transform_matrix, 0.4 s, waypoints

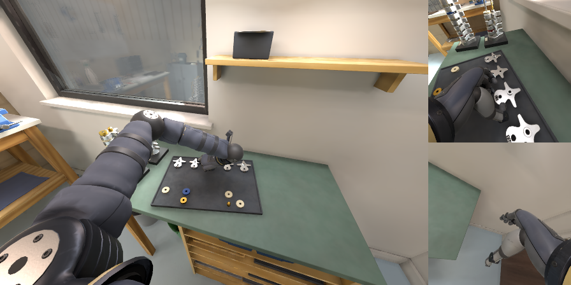R 515 -359 279, 0 0 -100, 100 0 0, 96, tips 15 -12 123, 21 106 124, 4 106 125, -13 107 122, -28 104 102. L 567 326 37, 41 19 -89, 43 -90 0, 33, tips 15 -14 108, 15 -80 110, 6 -44 74, -10 -40 66, -21 -39 60. Base. Head 30 36. Camera 125 44 558, 70 41 -59, 51 -86 0
right matrix: 0.000 1.000 -0.001 0.515 1.000 0.000 0.001 -0.359 0.001 -0.001 -1.000 0.279; gripper: 0.096; thumb: 0.015 -0.012 0.123; index: 0.021 0.106 0.124; middle: 0.004 0.106 0.125; ring: -0.013 0.107 0.122; little: -0.028 0.104 0.102
left matrix: 0.805 0.432 0.407 0.567 0.387 -0.902 0.193 0.326 0.451 0.002 -0.893 0.037; gripper: 0.033; thumb: 0.015 -0.014 0.108; index: 0.015 -0.080 0.110; middle: 0.006 -0.044 0.074; ring: -0.010 -0.040 0.066; little: -0.021 -0.039 0.060
base: 0.000 0.000 0.000
head: 0.531 0.634

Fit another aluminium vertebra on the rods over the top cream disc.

left matrix: 0.805 0.432 0.407 0.568 0.386 -0.902 0.194 0.327 0.451 0.001 -0.893 0.008; gripper: 0.028; thumb: 0.015 -0.018 0.107; index: 0.015 -0.077 0.109; middle: 0.006 -0.044 0.073; ring: -0.010 -0.040 0.065; little: -0.021 -0.039 0.059
head: 0.530 0.633
